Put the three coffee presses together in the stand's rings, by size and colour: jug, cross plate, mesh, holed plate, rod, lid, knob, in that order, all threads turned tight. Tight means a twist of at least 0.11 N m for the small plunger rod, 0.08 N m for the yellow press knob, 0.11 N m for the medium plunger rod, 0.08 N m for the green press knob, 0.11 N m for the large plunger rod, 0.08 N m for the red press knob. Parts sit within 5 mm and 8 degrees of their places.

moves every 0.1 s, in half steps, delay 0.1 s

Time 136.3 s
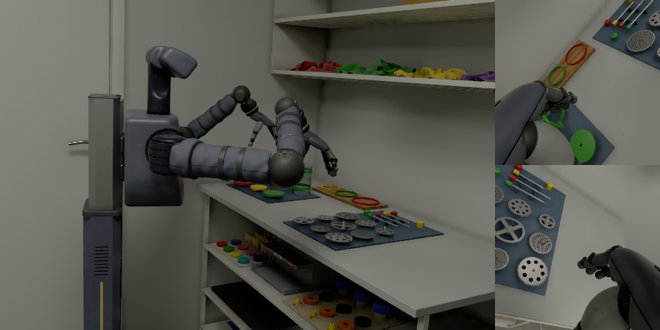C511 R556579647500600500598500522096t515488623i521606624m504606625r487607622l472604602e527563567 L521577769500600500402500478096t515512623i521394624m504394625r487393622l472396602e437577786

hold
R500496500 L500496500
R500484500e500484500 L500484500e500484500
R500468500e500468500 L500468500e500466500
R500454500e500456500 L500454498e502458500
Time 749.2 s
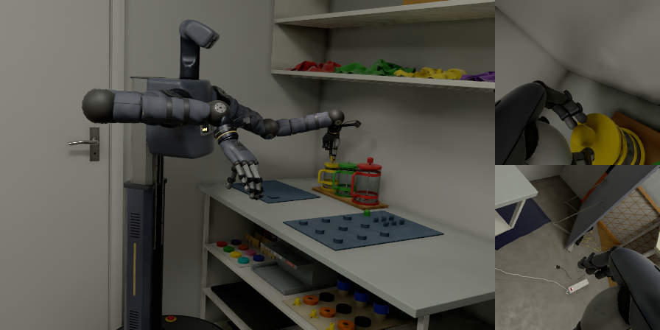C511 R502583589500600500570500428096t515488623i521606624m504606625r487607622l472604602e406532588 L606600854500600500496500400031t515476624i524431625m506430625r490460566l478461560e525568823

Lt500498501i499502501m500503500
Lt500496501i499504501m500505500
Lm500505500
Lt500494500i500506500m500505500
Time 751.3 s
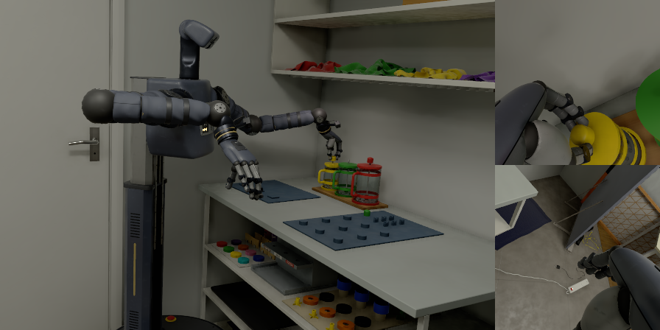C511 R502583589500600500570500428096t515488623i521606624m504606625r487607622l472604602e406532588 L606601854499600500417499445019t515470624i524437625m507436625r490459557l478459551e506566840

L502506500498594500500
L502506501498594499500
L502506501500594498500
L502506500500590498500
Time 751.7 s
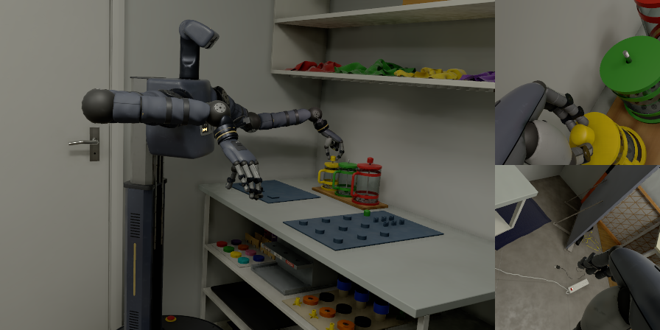C511 R502583589500600500570500428096t515488623i521606624m504606625r487607622l472604602e406532588 L606601854499600500401499511019t515470624i524437625m507436625r490458556l478458551e507563840

L501506498500560498500
L501506496500524500500
hold
hold
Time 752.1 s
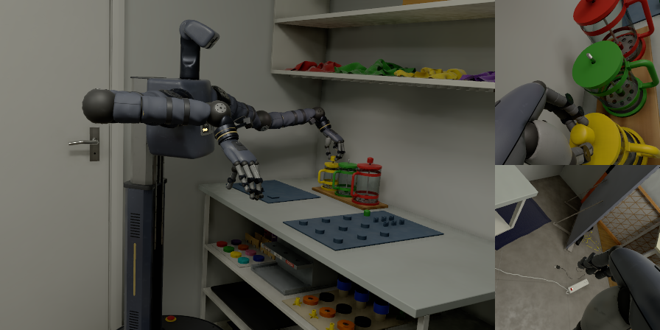C511 R502583589500600500570500428096t515488623i521606624m504606625r487607622l472604602e406532588 L606601854500600500415500552018t516470624i524437625m507437625r490458556l478458551e518560834

L502502500t500490497i499506498m499505498r500499500
L502500500t500496499i500502499m500502499
L500498500t500501500i500499500m500499500r500501500
L498496500500494500500t500502500i500497500m501497500r500501500
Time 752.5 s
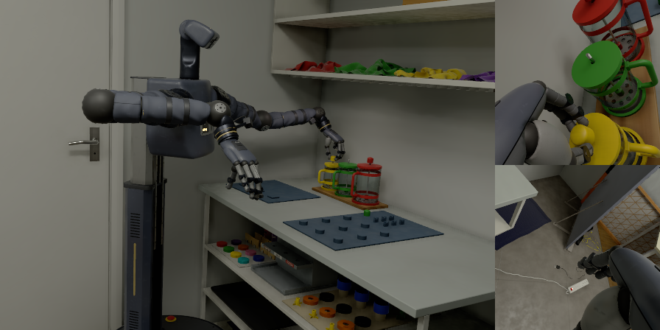C511 R502583589500600500570500428096t515488623i521606624m504606625r487607622l472604602e406532588 L606601854500600500415500552019t515471624i524437625m506437625r490457556l478458551e518560834

L498498500500468500500t500503500i500496500m500496500
L500498500500440500500t500503500i500496500m500496500e437514540
L500498498500426500500e438514535
L499498496500418500500i500498500m500498500r500501502l500501501e458530514
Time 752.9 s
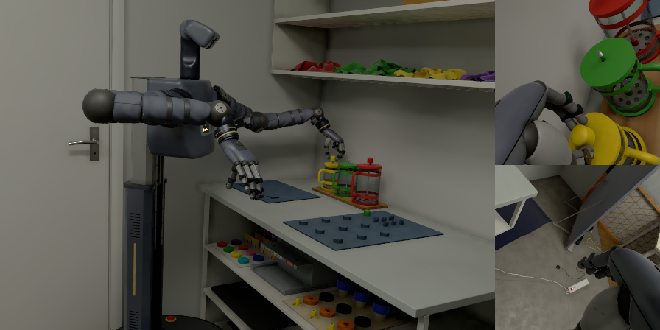C511 R502583589500600500570500428096t515488623i521606624m504606625r487607622l472604602e406531588 L606601854499600500405499531026t515474624i524433625m507433625r490458556l478458551e511562838

L501498498500410498500t500501500r500501506l501502505e483554488
L502498500500404498500m500499500r500501505l500502504e502550475
L500500502498398500500t500501500l501501506
L500500502500392500500i500499500r500500502
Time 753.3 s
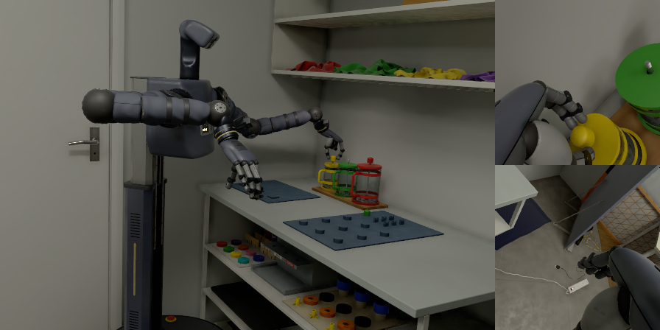C511 R502583589500600500570500428096t515488623i521606624m504606625r487607622l472604602e406532588 L606600854500600500406500467029t515475624i524431625m507431625r490460561l479460554e506571838

L500500500500390500500r500500502l501500504
L501500498500388502500r500500502l500500502
L501500498500388502500r500500502
L501498496500418502500r500500502
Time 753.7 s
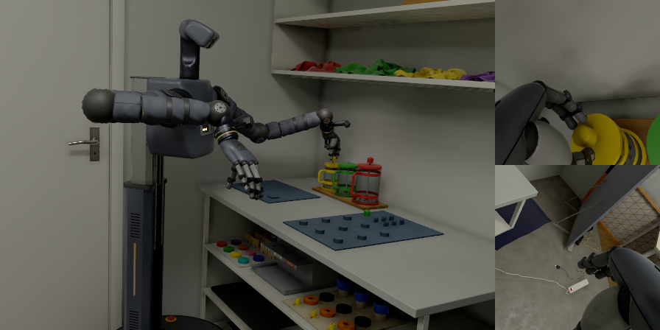C511 R502583589500600500570500428096t515488623i521606624m504606625r487607622l472604602e406531588 L606600854501600499460500408031t515476624i524430625m507430625r490460563l479461559e517574827

L501498496500462502500r500500502
hold
hold
hold
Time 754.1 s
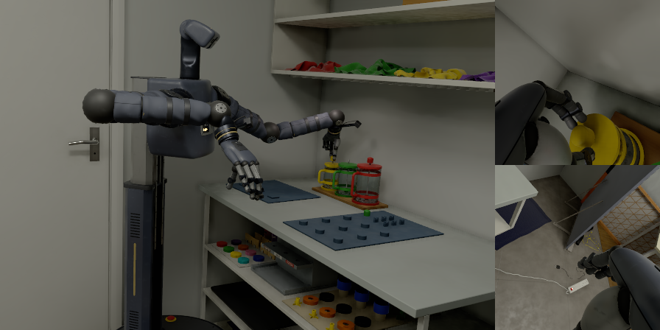C511 R502583589500600500570500428096t515488623i521606624m504606625r487607622l472604602e406531588 L606600854500600500497500400031t515476624i524430625m507430625r490460565l479461559e527571819

hold
Lt500496500i500504500m500504500
hold
Li500504500m500504500
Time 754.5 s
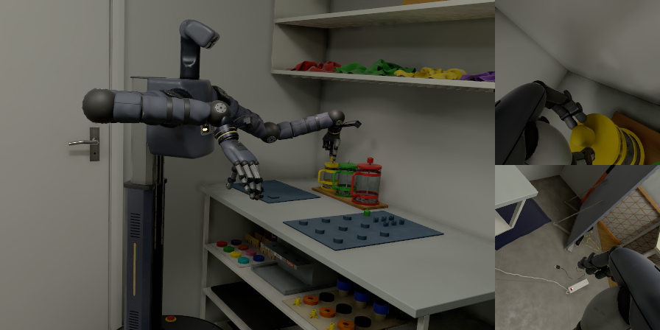C511 R502583589500600500570500428096t515488623i521606624m504606625r487607622l472604602e406531588 L606600854500600500496500400030t515475624i524431625m507431625r490460566l479461559e527571819

Lt500497500i500504500m500505500
Lt500497500i500504500
Lt499500500m499500500
L500502500t500496499i499501500m500501499
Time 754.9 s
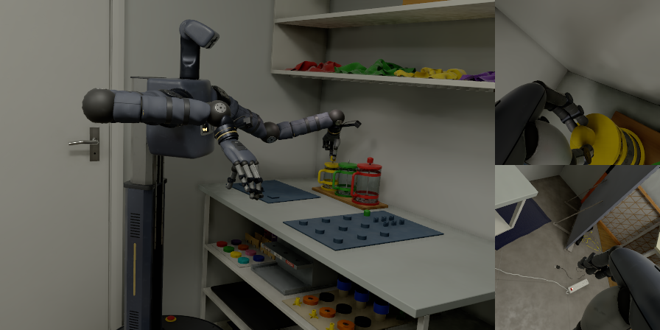C511 R502583589500600500570500428096t515488623i521606624m504606625r487607622l472604602e406531588 L606600854500600500496500400021t515472624i524436625m507436625r490460566l479461559e527571819

L500504500t501490497i499503499m500504498r500500497l500500498
Lt501488497m500506498
L500504500t501492498m500504499l501500497
Li499504499m500506499r500500497
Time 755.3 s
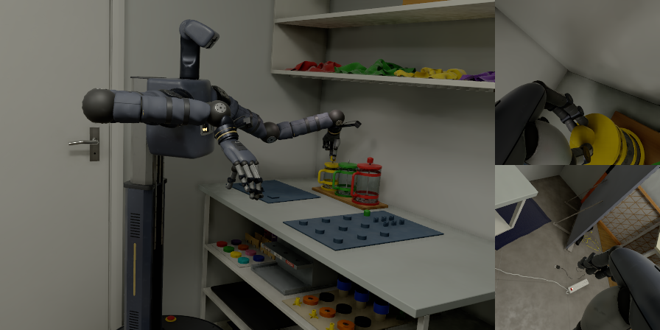C511 R502583589500600500570500428096t515488623i521606624m504606625r487607622l472604602e406531588 L606600854500600500496500400019t515470624i524436625m507436625r490460563l478460558e527571819

Lt501491498i499505499m500506498l501499498
L500504500500508500500t501490498m499507498r500500497l500500498
L500506502500542500500t501488497i499506498m499507497r500500497l500500498
L499504502498576500500l500500498
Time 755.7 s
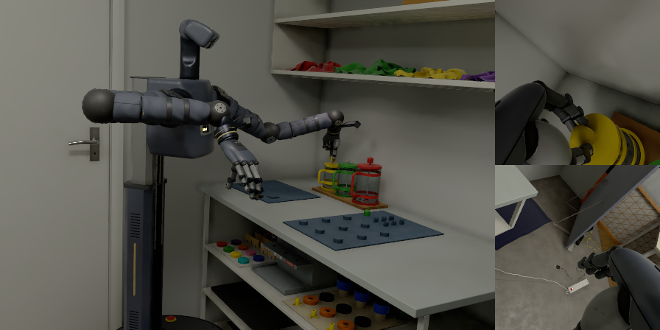C511 R502583589500600500570500428096t515488623i521606624m504606625r487607622l472604602e406531588 L606600854500600500490500401019t516470624i524436625m506436625r491460560l479460555e526572820

L498504500498590500500r500499497l500499498
L500504500500594500500l500499498
L500504500500594500500t499487496m500506498r499499498
L500506500500594500500
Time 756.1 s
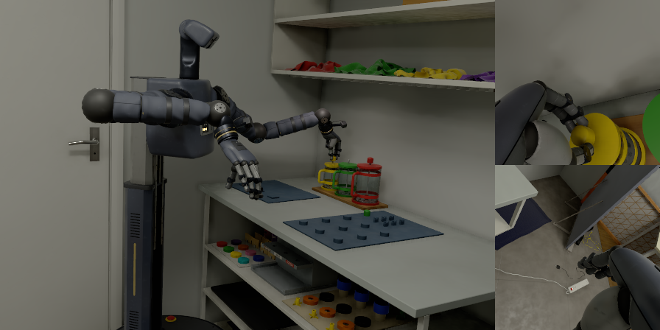C511 R502583589500600500570500428096t515488623i521606624m504606625r487607622l472604602e406531588 L606601854500600500431500428019t516470624i523437625m506437625r491459557l479459552e513574831

L500506500500594500500r499499499l500499499
L500504500500594500500
L500506502498594499500
L500506502498592499500
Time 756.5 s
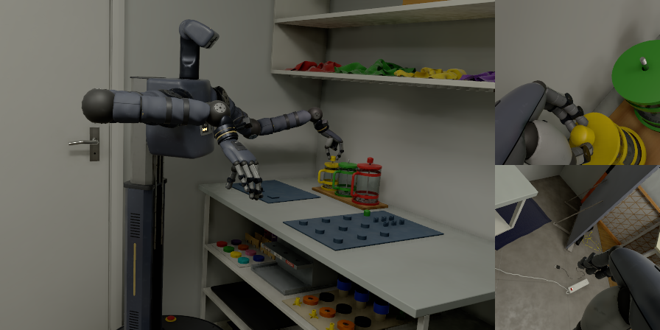C511 R502583589500600500570500428096t515488623i521606624m504606625r487607622l472604602e406531588 L606601854499600500401499489019t516470624i523436625m506436625r490458556l478458551e506570837

L500506502500592500500
L502506501500586500500
L502504500500552498500
L501504498500518498500
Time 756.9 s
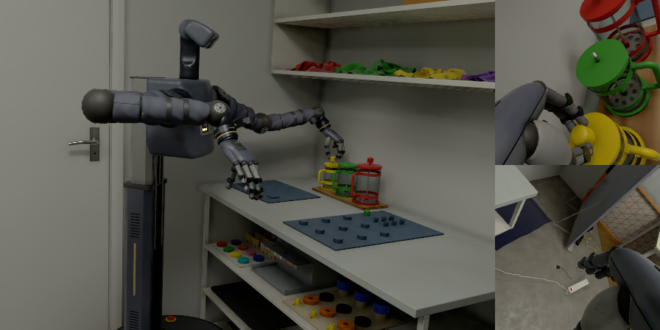C511 R502583589500600500570500428096t515488623i521606624m504606625r487607622l472604602e406531588 L606601854500600500413500549019t516470624i523437625m506436625r490458556l478458551e517563833

hold
Lt499488497r500499500
Lt499492498i500504499m500505499
L502502500t500498500i500501500m500501500
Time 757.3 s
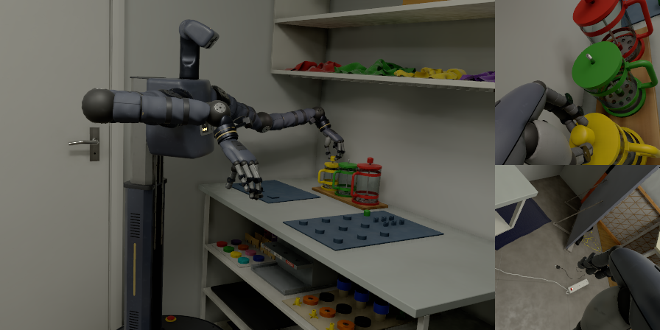C511 R502583589500600500570500428096t515488623i521606624m504606625r487607622l472604602e406531588 L606601854500600500415500552019t515470624i523437625m506436625r490458556l478458551e519562832

L500498500t500501500i500499500m500499500r500501500
Lt500502500i500497500m500498500
L500498502500494500500t500503500i500496500m500496500
L500498500500466500500
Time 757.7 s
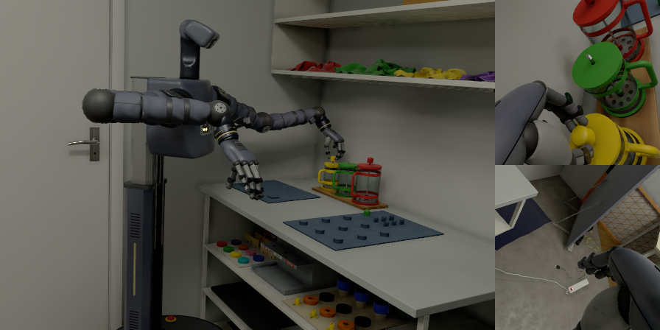C511 R502583589500600500570500428096t515488623i521606624m504606625r487607622l472604602e406531588 L606600854500600500414500552023t515473624i524435625m506435625r490458556l478458551e519562833

L500498498500440500500e454554513
L500500498500426500500e465568492
L500500500500412500500t500501500i500499500m500499500r500500503l500502504e478568478
L500500500500400500500r500501503l500501503
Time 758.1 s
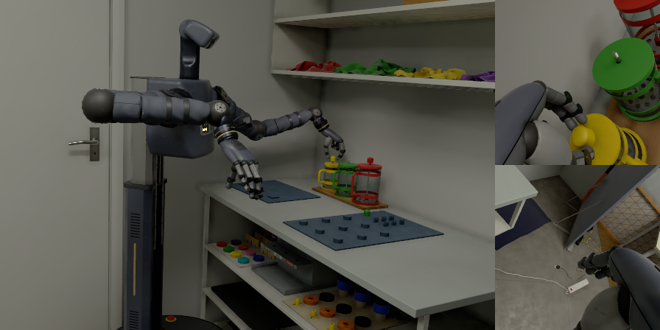C511 R502582589500600500570500428096t515488623i521606624m504606625r487607622l472604602e406531588 L606600854500600500400500508027t515474624i524432625m506432625r490459556l478458551e512571833

L500500500500392500500t500502500i500498500m500499500r500501507l501502506
L500500500500390500500l501501504e525522465
L502500500500390500500l500500503
L504500499500388502500r500500502l500500502
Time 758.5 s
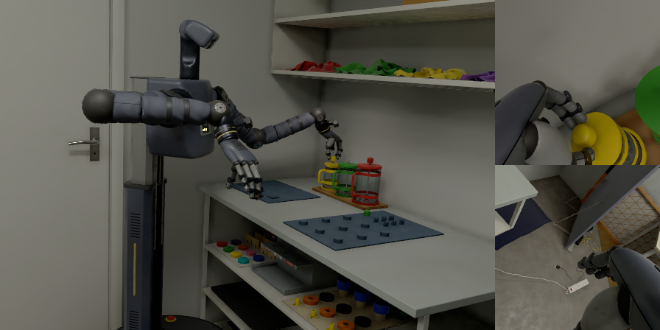C511 R502583589500600500570500428096t515488623i521606624m504606625r487607622l472604602e406532588 L606600854500600499425500434030t515476624i524430625m506431625r490460563l479461557e511580828

L503500497500388502500r500500502l500500502
L501498498502396501500r500500502
L500496498502436501500
L500496498500478502500r500500501
